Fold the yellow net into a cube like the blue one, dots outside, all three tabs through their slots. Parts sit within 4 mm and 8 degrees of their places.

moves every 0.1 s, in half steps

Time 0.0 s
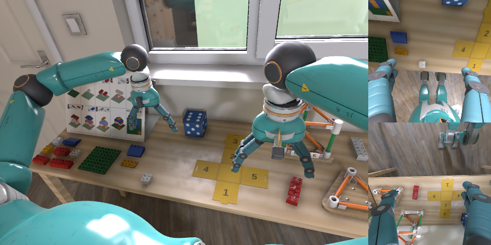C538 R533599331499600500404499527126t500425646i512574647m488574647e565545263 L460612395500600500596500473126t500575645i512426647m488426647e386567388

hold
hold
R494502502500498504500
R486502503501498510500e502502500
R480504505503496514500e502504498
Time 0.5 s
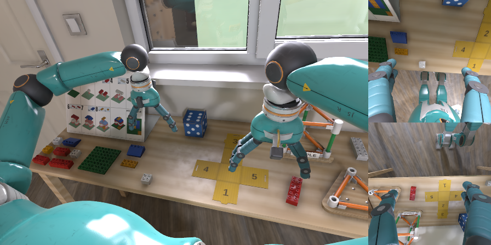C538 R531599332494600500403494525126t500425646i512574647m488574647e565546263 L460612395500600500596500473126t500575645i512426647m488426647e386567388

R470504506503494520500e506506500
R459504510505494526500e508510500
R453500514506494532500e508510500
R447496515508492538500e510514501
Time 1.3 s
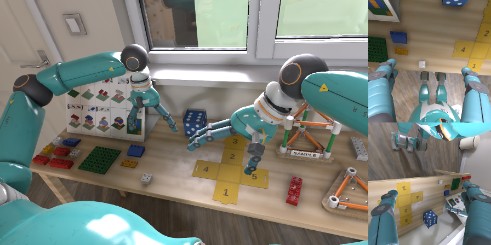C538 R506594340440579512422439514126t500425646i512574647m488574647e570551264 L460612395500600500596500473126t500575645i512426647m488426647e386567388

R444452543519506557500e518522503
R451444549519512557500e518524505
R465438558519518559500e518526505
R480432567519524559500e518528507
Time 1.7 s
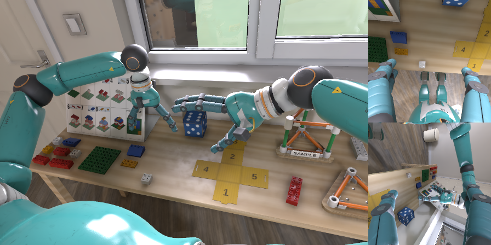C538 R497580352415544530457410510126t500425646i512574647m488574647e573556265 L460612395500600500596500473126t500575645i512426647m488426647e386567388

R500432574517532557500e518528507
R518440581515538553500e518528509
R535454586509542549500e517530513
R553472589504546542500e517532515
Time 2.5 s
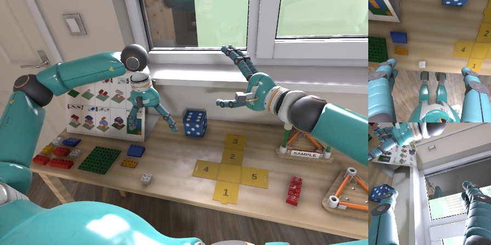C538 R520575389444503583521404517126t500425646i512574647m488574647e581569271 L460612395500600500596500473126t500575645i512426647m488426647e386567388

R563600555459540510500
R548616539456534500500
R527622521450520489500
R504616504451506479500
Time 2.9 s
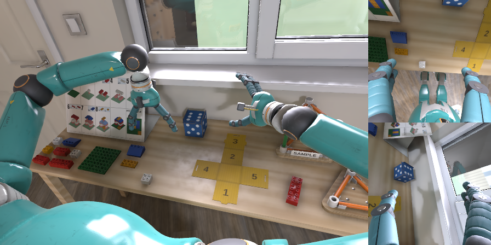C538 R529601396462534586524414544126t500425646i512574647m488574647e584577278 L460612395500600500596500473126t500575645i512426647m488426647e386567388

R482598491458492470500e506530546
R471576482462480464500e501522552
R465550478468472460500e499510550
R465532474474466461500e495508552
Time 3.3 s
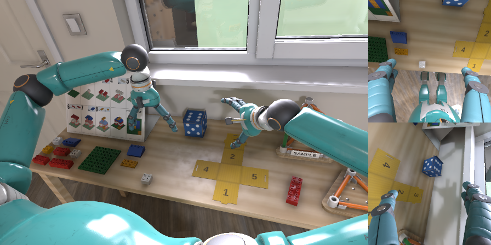C538 R522617391463564567492426567126t500425646i512574647m488574647e584582288 L460612395500600500596500473126t500575645i512426647m488426647e386567388

R468520470476464461500e493500550
R470516466478462461500e489490550
R474508463478458461500e487486549
R478502459478458463500e488486545
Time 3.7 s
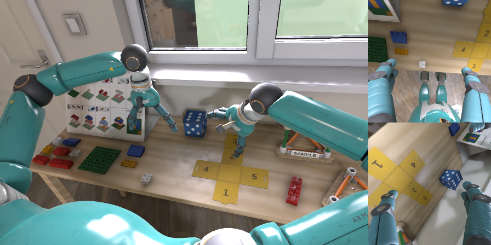C538 R516620382467584543451446569126t500425646i512574647m488574647e582581299 L460612395500600500596500473126t500575645i512426647m488426647e386567388

R482498457480458465500e486482541
R486496455482458467500e484480537
R490492457482460469500e484476533
R496488460481462473500e482478533
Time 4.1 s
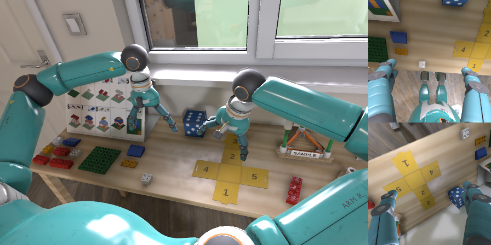C538 R514619372479595522421470554126t500425646i512574647m488574647e579576307 L460612395500600500596500473126t500575645i512426647m488426647e386567388

R500484462483466475500e480478531
R502484466485470477500e483474523
R502484470485472479500e485478521
R503484474487474481500e485480519
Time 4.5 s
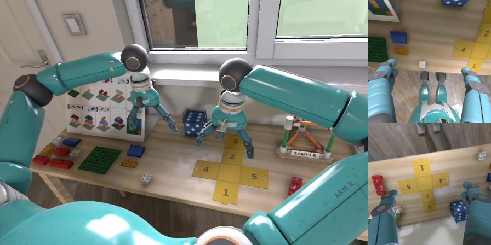C538 R514615364491599507407489536126t500425646i512574647m488574647e575571312 L460612395500600500596500473126t500575645i512426647m488426647e386567388

R505486478489480485500e487484515
R505488482493484488500e491488510
R503492488495488490500e491490510
R500494492494492494500
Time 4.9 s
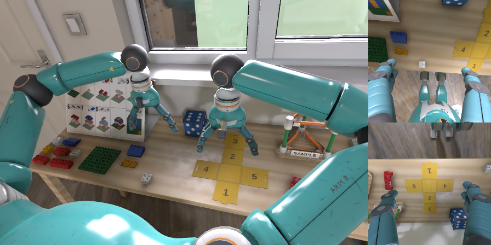C538 R515613361500600501403499525126t500425646i512574647m488574647e573568315 L460612395500600500596500473126t500575645i512426647m488426647e386567388

R500496496
hold
hold
B501499498
B504494492
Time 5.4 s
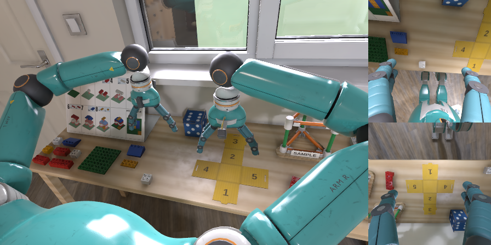C538 R516612360500600500403500524126t500425646i512574647m488574647e573568315 L460612395501600500596499473126t500575645i512426647m488426647e387567388

B508485484
R506502500 B511477475
B514472468
B516470465
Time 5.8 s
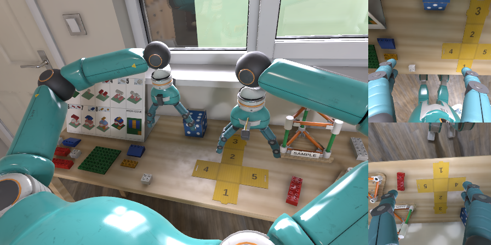C538 R532612357500600500405500531126t500425646i512574647m488574647e585568308 L479612395501600500594499466126t500575645i512426647m488426647e405567394

B515471466
B513474470
B511480477
B507488486
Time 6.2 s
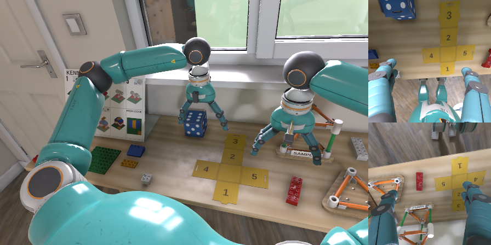C538 R552612350500600500408500540126t500425646i512574647m488574647e601568297 L503612394500600500591500458126t500575645i512426647m488426647e429567399

hold
hold
hold
hold
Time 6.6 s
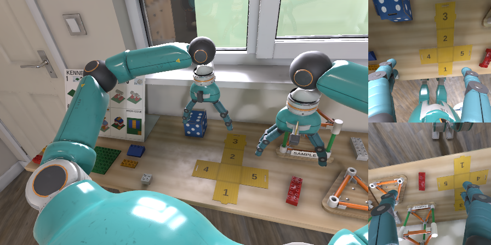C538 R553612350500600500409500540126t500425646i512574647m488574647e602568296 L504612394500600500590500457126t500575645i512426647m488426647e431567399

hold
hold
hold
hold
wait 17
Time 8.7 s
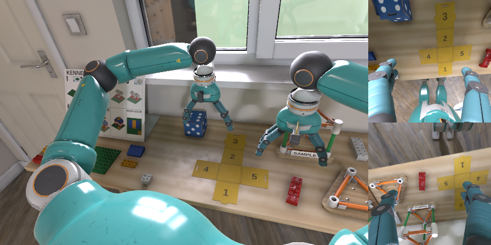C538 R554612350500600500409500540126t500425646i512574647m488574647e602568296 L505612394500600500590500457126t500575645i512426647m488426647e431567399

R493504514t500506500i500494500m500494500 L494500506500484500500t500494500i500506500m500506500
R484510529t500512500i500488500m500488500 L487500511500466500500t500488500i500512500m500512500
R473518551t500511500i500489500m500489500 L481502519500450500500t500488500i500512500m500512500
R464522568t500509499i500490499m500490499 L479502523500442500500t500490500i500511500m500511500
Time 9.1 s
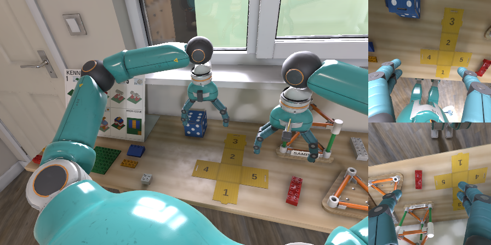C538 R550614356500600500409500540110t500435646i512563647m488563647e600569303 L502612396500600500598500479111t500564646i512437647m488437647e428567400

R456526580t500507500i500489500m500489500 L479500523500438500500t500493500i500511500m500511500
R453528586t500506500i500490500m500490500 L477500521500438500500t500495500i500511500m500511500
R453528588t500506500i500495500m500495500e450508577 L477500521500438500500t500495500i500511500m500511500
R453530588502500498500t500505500i500501500m500501500 L477500523500438500500t500494500i500511498m500511498
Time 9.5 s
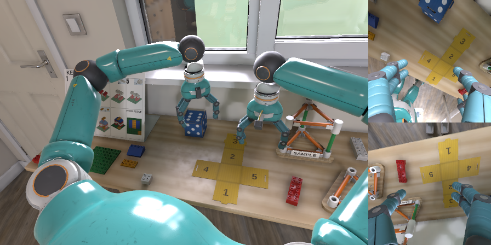C538 R541620375499600499409500541092t500444646i512552647m488552647e590571321 L497612401500600500597500526090t500557646i512450647m488450647e423566399

R453532586t500503501i500494500m500494500 L479502523500438500500t500492499i500511493m500511493e478488495
R456538582t500499500i500499500m500499500 L479502521500438500500t500492500i500512488m500512488
R467552564t500501500i500498500m500498500 L479500521500438500500t500491498i500512486m500512486
R478568545t500515499i500490500m500490500 L477500523500438500500t500491494i500510490m500510490
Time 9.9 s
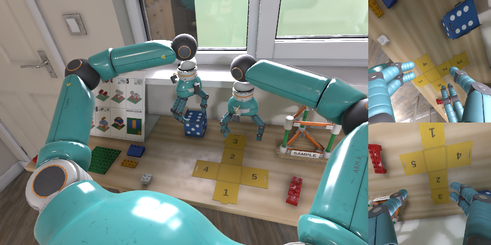C538 R531629392500600499409500541088t500445646i512550647m488550647e578576335 L492613406501600500574500567065t500547645i512466636m488466636e418564399

R489576523t500502500i500501500m500501500 L477500523500436502500t500491491i500503495m500503495
R498574508502498500500e502530504 L479500521500440502500t500490488i500503499m500503499
R502558500 L483500517500450500500t500489489
R500536498t500498499 L487500511502462500500t500492497i500503499m500503499
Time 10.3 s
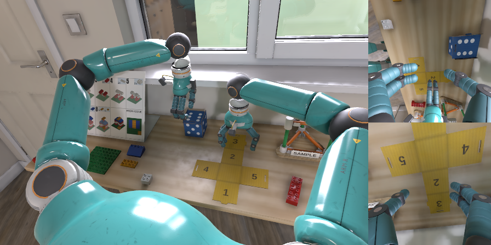C538 R530645395500600500408500540084t500448646i512550647m488550647e576584337 L488613410500600499538500592046t500534633i512471631m488471631e415564398

R500518500 L492500506502480500500t500495503i500507498m500507498
R500506500 L498500502500494500500t500504502i500500499m500500499
Lt500501496i500498500m500498500
Lt500499495i500497501m500497501
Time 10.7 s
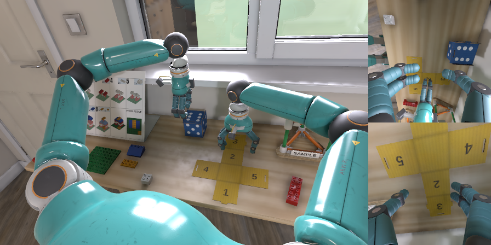C538 R530647395500600500408500540085t500448645i512551647m488551647e577585338 L487613411500600500529500596042t500532633i512473630m488473630e414564398

R498500500
R492510498 Lt500497499i500504499m500504499
R486522497 Lt500499500i500500501m500500501
R478534497 Li500499500m500499500
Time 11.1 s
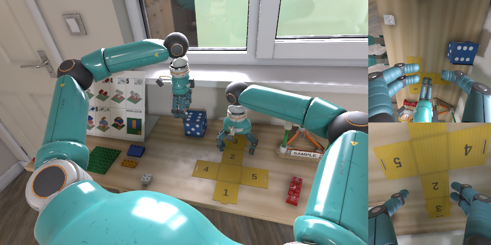C538 R528650395500600500408500540085t500448645i512551647m488551647e576586338 L487613411500600500530500596038t500529629i512474630m488474630e414564398

R474542495500502500500
R480542495 Li500499500m500499500
R490536497
R498528500
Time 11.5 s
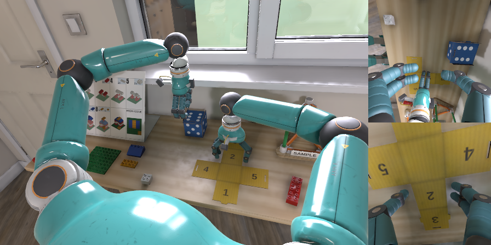C538 R524658394500600500409500541085t500448645i512551647m488551647e574591340 L487613411500600500530500596040t500529630i512472630m488472630e414564398

R498522498
R484510491
R469508480 L502504502
R454508469e485496509 L512512507
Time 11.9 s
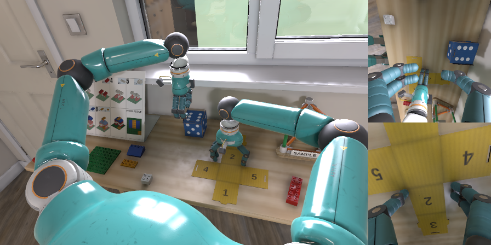C538 R521660392499600501409499541085t500448645i512550646m488551647e574592340 L487613411500600500530500596040t500529630i512472630m488472630e414564398

R446508465498498498500i500502500e479494513 L523522513
R452508467 L541538520
R463508476i500503500 L557554527
R479498487 L565562529
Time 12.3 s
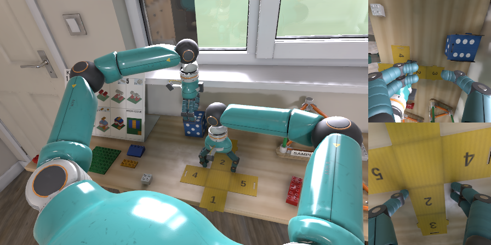C538 R511660386499600501409499541085t500448645i512550646m488551647e571591342 L496621415500600500530500596040t500529630i512472630m488472630e423568400

R492490496498498498500 L565564527
R496482492500498498500 L563564523500500500500
R493480478506500498500i500499500 L561568515498500500500
R486484453522500493500 L560570507498500500500
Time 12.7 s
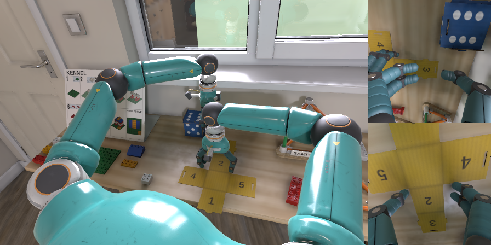C538 R510657383500600502409500540086t500448645i512552646m488551647e571590342 L510635420499600498529502596040t500529630i512472630m488472630e438576401

R480492433535500488500 L556570501496500502500e565534489
R479504435537500490500 L552568499496500502500e563540487
R483512449530500492500e494494504 L546566496496500500500e555540487
R490520471516500495500e492502506 L536554496496500500500e543536488
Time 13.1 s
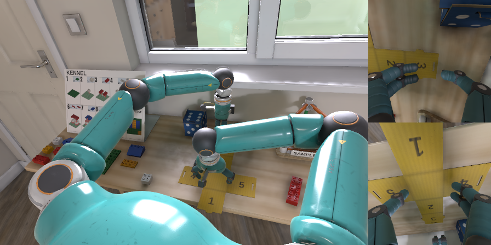C538 R506657371509596527408497540086t500448645i512551646m488551647e572587341 L521651420498600494529506595040t500529630i512472630m488472630e452585398

R494518492 L524530499
R500516496 L510518499
hold
L500500500500500500500
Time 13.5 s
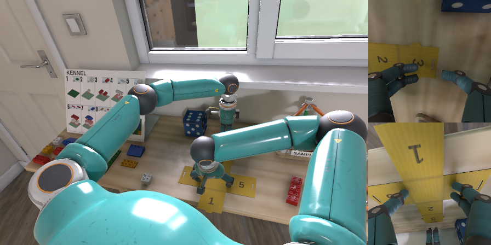C538 R505659370509595530408496540086t500448645i512551646m488551647e572587341 L525655420498600494529507595040t500529630i512472630m488472630e456588397

Rt500499501 L500500502
Ri500500501
L502502500
Ri500499501 L508508500500502500500
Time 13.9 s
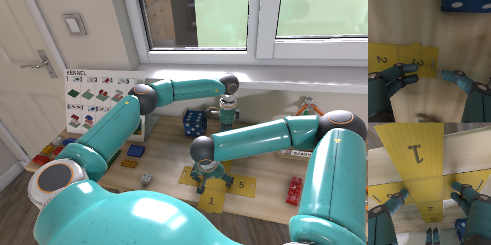C538 R505659370510595530408497540086t500448646i512551646m488551647e571587341 L525655420498600493529507595040t500529630i512472630m488472630e457588397

L514518501
L514526501500502500500
L510530501
L506528500
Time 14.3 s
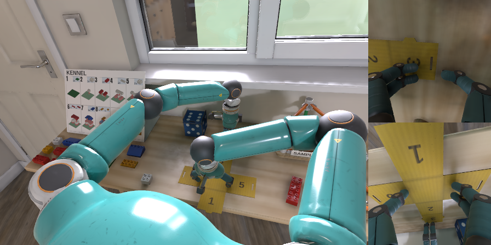C538 R505659370509595530408496540086t500448646i512551647m488551647e571587341 L528661420498600493531507595040t500529630i512472630m488472630e460592395

L502520500
L500512502
hold
hold
Rt500499500 L498502492
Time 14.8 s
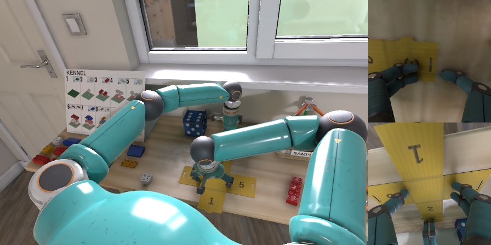C538 R505659370509595530408496540086t500448646i512551647m488551647e571587341 L528662420498600494531506595040t500528629i512472630m488472630e461593395

L495500486
L495500484t500501501
L495498486
Rt500498500 L498494492
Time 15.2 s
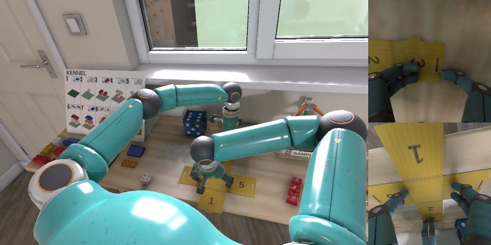C538 R505659370509595530408496540086t500448646i512551647m488551647e572587341 L527662417498600494531506595041t500530630i512472630m488472630e458592396

L498490496
Rt500498499 L498482496
L498476494t500498499
L498470492t500497499
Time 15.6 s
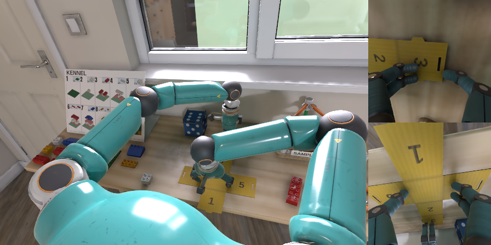C538 R505659370509595530408496540086t500448645i512551647m488551647e572587341 L527658416498600494531507595043t500532631i512472630m488472630e457590397

L497464488t500496499
L493460480502500500500t500495499
Ri500500501 L491460474502500498500t500494498
L490462467502500498500t500493498
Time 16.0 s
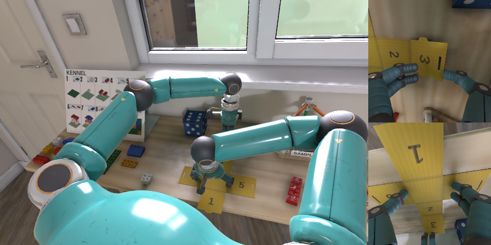C538 R505659370509595530408496540086t500448645i512551647m488551647e572587341 L526650413499600496531505595043t500532630i512472630m488472630e454584398

Rt500499501 L488464463504500500500
L486472457504500500500t500493498
L486480455t500494499
L488486457500500500500
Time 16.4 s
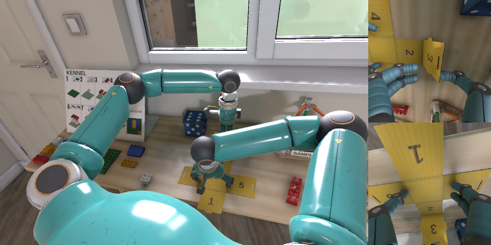C538 R505659370509595530408496540086t500448645i512551647m488551647e572587341 L523642405500600499530501595038t500527628i512472630m488472630e449578399

Ri500501500 L490492463502500500500t500498501
L493498476t500500502
L497500486t500501502
L498496494t500502502
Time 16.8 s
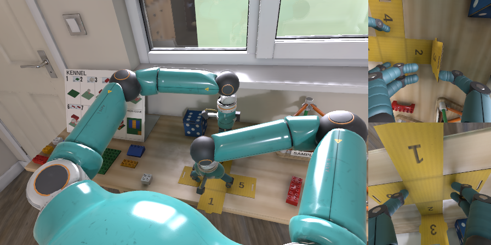C538 R505659370509595530408496540086t500448646i512551647m488551647e572587341 L521641399500600501530499595036t500525628i512472630m488472630e447576399

Ri500501500 L500490500t500503502
L502480504t500503501
L502474504
L500478500t500502500
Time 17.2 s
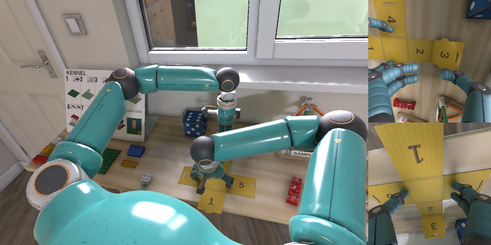C538 R505659370509595530408496540086t500448646i512551647m488551647e571587341 L521637399500600500531500595039t500528630i512472630m488472630e447574398

L500486498
L500494498
hold
L500502500
hold
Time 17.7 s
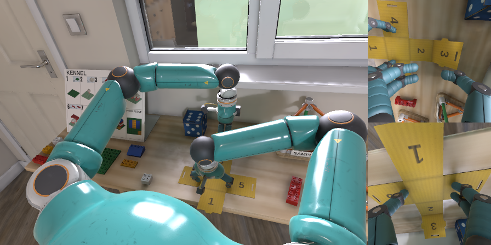C538 R505659370509595530408496540086t500448646i512551647m488551647e571587341 L521635398500600500531500595040t500529630i512472630m488472630e446573398

hold
hold
R504488500500496500500t500507499i500492498m500492499
R508468500498490500500t500512494i500488494m500489494
R520470499496464500500t500511493i500487491m500488491
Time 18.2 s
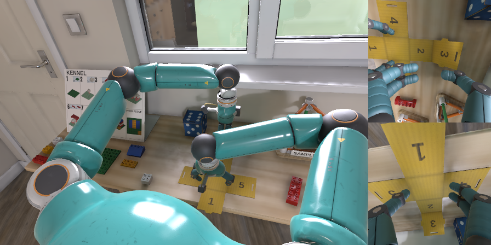C538 R506656370508595530407497537073t500454644i512544644m488544645e573585340 L521635399500600500531500595040t500529630i512472630m488472630e446573398

R536488494496438498500t500507493i500486486m500487485
R544500492494426498500t500507492i500489490m500489489
R544504494494422498500t500511490i500490493m500489493 L500500498
R542506494494422496500i500498498m500497498 L488498491
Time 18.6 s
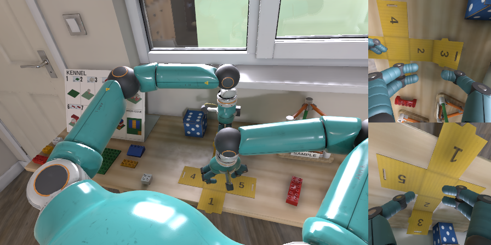C538 R514655368494596527401498486046t500466634i512529631m488529631e587584329 L521635398500600500531500595040t500529630i512472630m488472630e446573398

R542508494494422496500i500496499m500496499e543492450 L475496481
R544508494494422498500t500503499 L456492466
R544508494496422498500t500501502i500499500m500499500 L441488451
R542510494496422496500t500500503i500494498m500494498 L431490438500500498500
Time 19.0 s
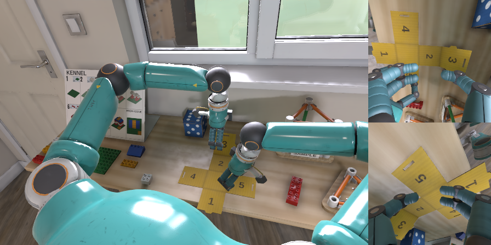C538 R523656367482597516426497433037t500472629i512526631m488526630e595583318 L512633391500600501531500595040t500529630i512472630m488472630e438570400

R542508496494424496500t500494502i500499500m500499500 L432492428502500498500e444476499
R536506498494436496500t500504498 L446504415506502498500e470476494
R526504497496450498500t500504498 L465516406510502499500e500482494
R514506499500472498500 L485526403514500495500e535484490
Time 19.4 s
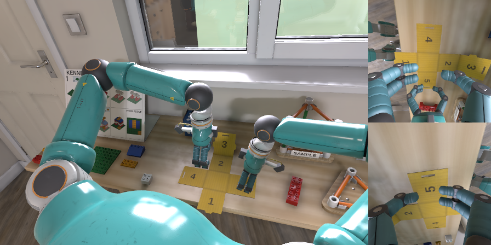C538 R531657366479598503465495406034t500473630i512524630m488524630e597585315 L500634373502600506531493595040t500529630i512472630m488472630e431565399

R504514498500490500500 L497536402516500495500
R500516498500498500500 L501536402516500495500
R500516500 L501540408516500495500
R500518500 L500552430512500497500
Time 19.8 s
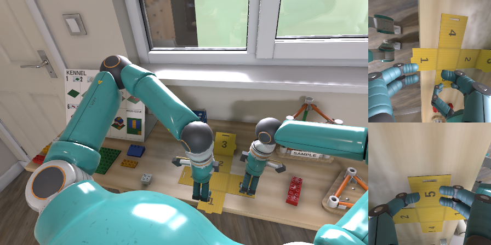C538 R531660365478598502469495405033t500474629i512524630m488525630e597587315 L500642353507598520531479593040t500529630i512472630m488472630e448564394

R500518500 L500560458506498496500e565524483
R500516500 L501552482502498498500
R500512500 L500536496
Ri500501501 L500518500
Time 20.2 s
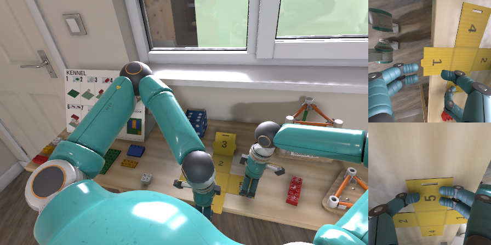C538 R531663365479598502469495405033t500474629i512524629m488525630e597588316 L500653347508597523530475592040t500529630i512472630m488472630e458569392

hold
Ri500501502
Rt500499500 L500500502
Ri500501503
hold
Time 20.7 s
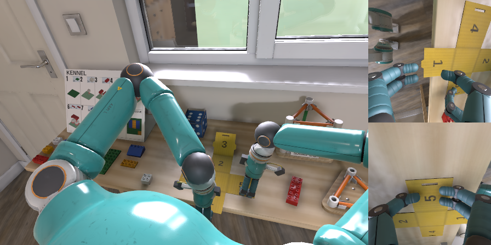C538 R531663365479598502469495405033t500474629i512524629m488525630e597588316 L500654347508597523530476592040t500529630i512472630m488472630e458569392

R500508500t500499501 L500506500
R502510502i500502504 L500514500502500500500
Rt500500501 L500522500506500498500
R502512500i500502504 L500528502506500498500
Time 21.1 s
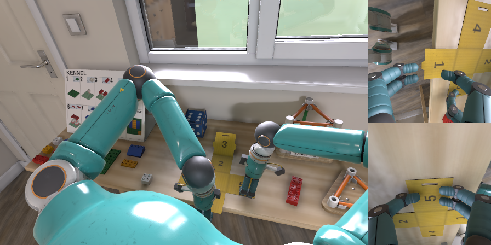C538 R531663365479598502469495405033t500474629i512525629m488525630e597588316 L500657347508596525529474592040t500529630i512472630m488472630e460571392

L500532502506500498500
Rt500499501i500503505 L500528502506500496500
L500522502
L502518506502500500500e506504498
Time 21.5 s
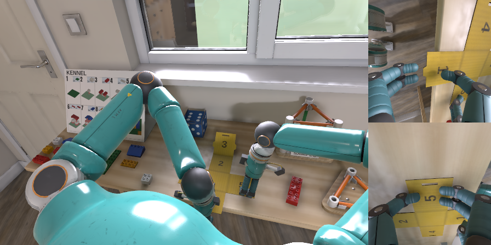C538 R531663365479598502469495405033t500474629i512524629m488525630e597588316 L500663347510595529529469591040t500529630i512472630m488472630e463576391

L503512510
Ri500503505 L505504514
R500512500 L507500516
Ri500504506 L505500516
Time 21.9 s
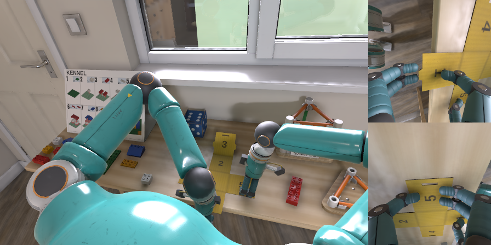C538 R531663365479598502469495405033t500474629i512524629m488525630e597588316 L501664350510595529529469591040t500529630i512472630m488472630e463576392

L503494514
Rt500499501 L503488510
Ri500505506 L504484508
L504478508
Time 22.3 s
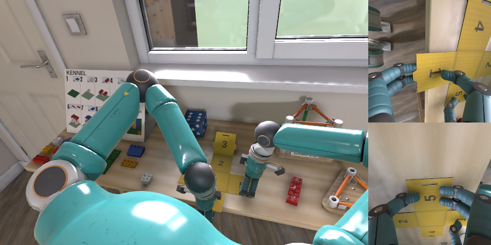C538 R531663365479598502469495405033t500474630i512524630m488525630e597588316 L501662352509595529529469591040t500529630i512472630m488472631e460574393

L505472510496500500500
L505466516492500502500
Rt500499500i500506506 L507462524490500503500
L510460531488500505500
